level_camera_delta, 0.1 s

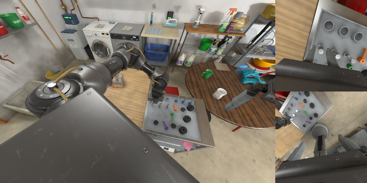R 303 229 81, 0 100 0, 75 0 -67, 110. L 136 672 395, 1 99 14, 99 0 -11, 35. Base. Head 42 53. Camera 1588, 0 80 60, 100 0 0

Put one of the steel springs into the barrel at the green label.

R500500500 L500500500500500500479 B500500500
